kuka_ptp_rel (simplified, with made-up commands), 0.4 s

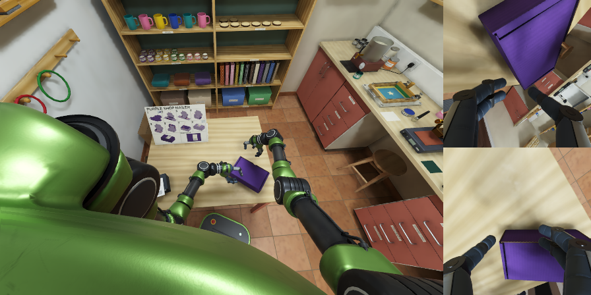R joints -16 33 42 47 -64 98, 621 23 929, -3 9 -100, -14 -99 -9, 70, tips 0 -44 145, 12 43 147, -12 43 146. L joints 3 -13 83 90 -59 99, 414 47 919, 11 -71 -70, 70 -44 56, 35, tips 0 27 145, 12 -26 147, -12 -26 147. Torso joints 822. Base. Camera 96 26 1812, 46 19 -86, 38 -93 0

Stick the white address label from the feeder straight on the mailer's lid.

R: PTP_REL {A1 0.00, A2 -0.09, A3 0.19, A4 -0.03, A5 -0.05, A6 0.07}
R: GRIP(70.4)
L: PTP_REL {A1 -5.20, A2 -2.51, A3 10.63, A4 -21.57, A5 -0.11, A6 0.48}
L: GRIP(36.2)
